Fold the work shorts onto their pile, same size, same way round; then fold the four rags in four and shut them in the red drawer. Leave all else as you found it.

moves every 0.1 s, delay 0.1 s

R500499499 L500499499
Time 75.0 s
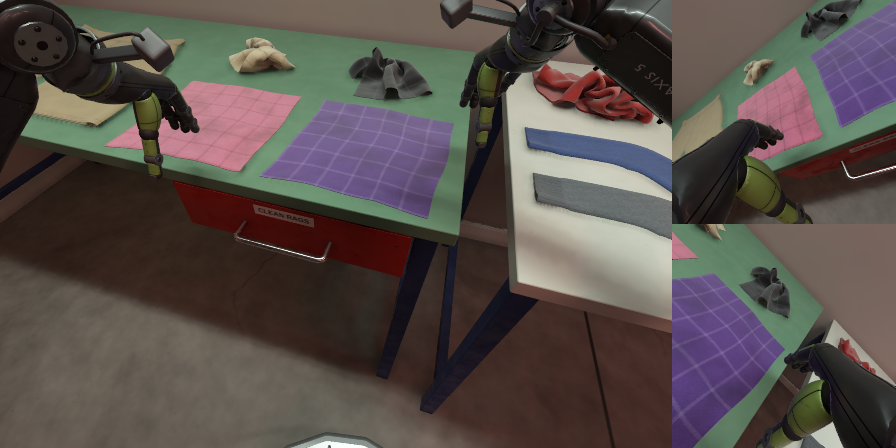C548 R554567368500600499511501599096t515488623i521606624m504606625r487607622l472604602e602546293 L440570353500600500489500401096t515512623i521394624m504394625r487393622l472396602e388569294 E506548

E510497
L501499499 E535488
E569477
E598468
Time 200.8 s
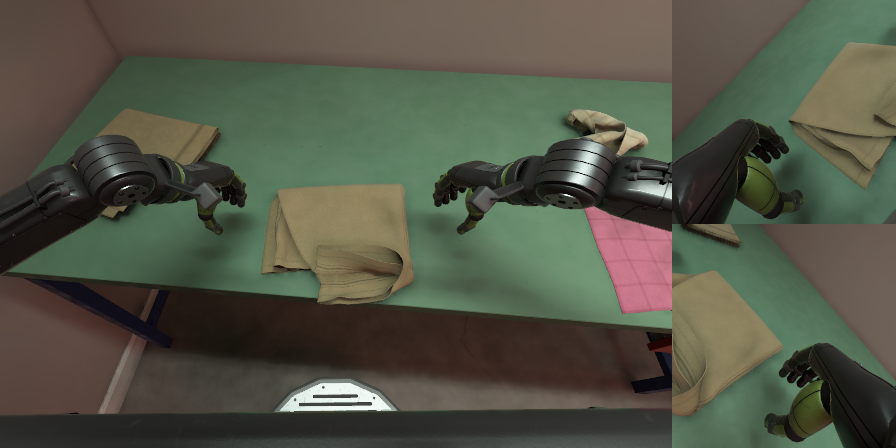C557 R553619334495600494464503593050t515514625i521580626m504579625r487580622l473582609e626557272 L450619335505600494464497407050t515486624i521421625m504421625r488420621l472418609e378578269 E499557

R510499506502502501500 L476499510
R505499502 L487499505501499500500
R502499500501500500500
hold
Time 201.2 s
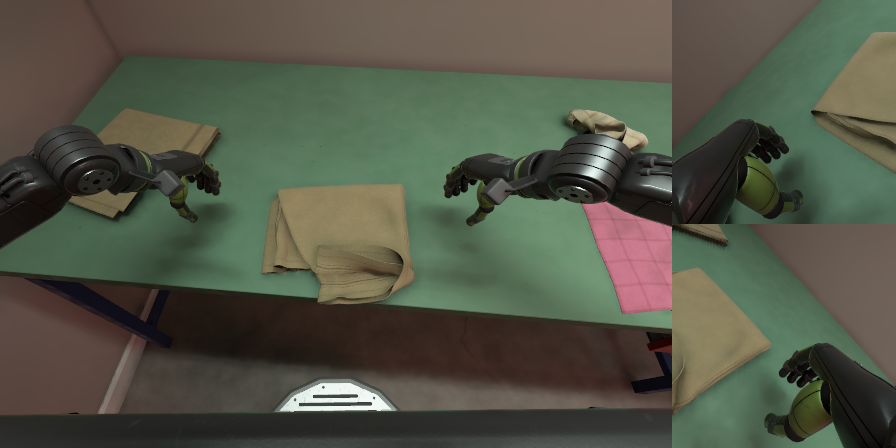C557 R557619338493600497466500594050t515514625i521580626m504579625r487580622l473582609e627557269 L439619340506600497466500406050t515486624i521421625m504421625r488420621l472418609e374574264 E499557

hold
hold
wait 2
L501499499
hold
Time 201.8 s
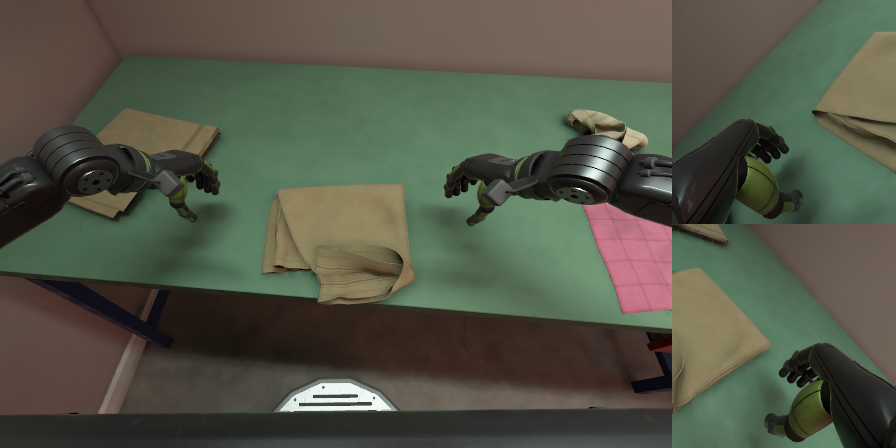C557 R557619338493600498466500594050t515514625i521580626m504579625r487580622l473582609e627557269 L439619340506600497466500406050t515486624i521421625m504421625r488420621l472418609e374574264 E499557

hold
hold
R496499499499500500500e498496506 L508499499
R492499499498499499500e496497510 L517499498499501500500e507504513
R488499500497498498500 L526500497497501501500
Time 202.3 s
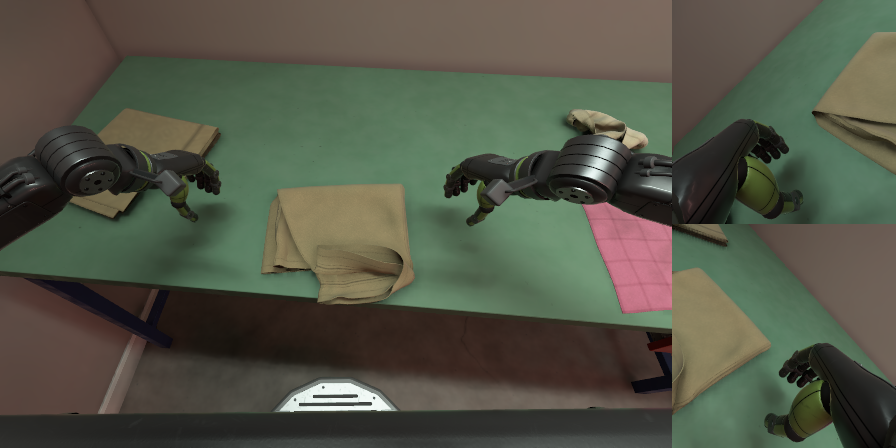C557 R556619338494600497466501594050t515514625i521580626m504579625r487580622l473582609e627555271 L442618340506600497466500406050t515486624i521421625m504421625r488420621l472418609e376575267 E499557

R485500500496498499500 L532500497496501502500
R485501500496497499500 L534502497496501502500
R485501499497497498500 L533502497496501501500
R484502497497498498500 L532503496496501501500
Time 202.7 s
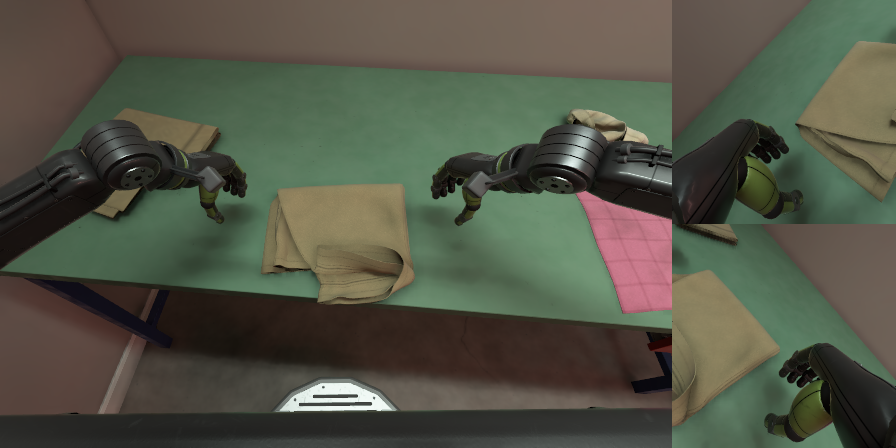C557 R550619338496600491462507592050t515514625i521580626m504579625r487580622l473582609e623557278 L455619339504600491464493407050t515486624i521421625m504421625r488420621l472418609e384581277 E499557

R484502497496498499500 L531502496496501502500
R484502497496497499500 L530504496496501502500
R484503496496497498500 L529504497496501501500
R485504496496498498500 L528505497496501501500
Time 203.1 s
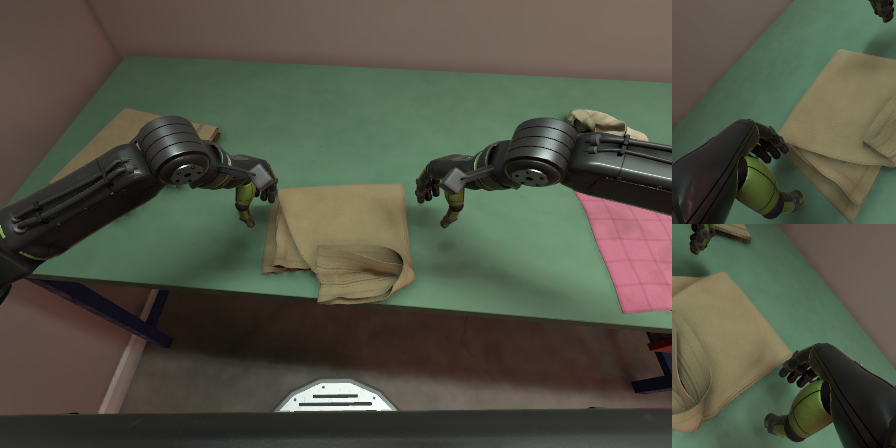C557 R543621337499599485459513590050t515514625i521580626m504579625r487580622l473582609e618558284 L468621337501599485463486408050t515486624i521421625m504421625r488420621l472418609e394586286 E499557

R484504495496498498500 L527505497496501502500
R484504494497498499500 L526505496497501502500
R485505494497498499500 L524506496497501501500
R485508491 L523508492
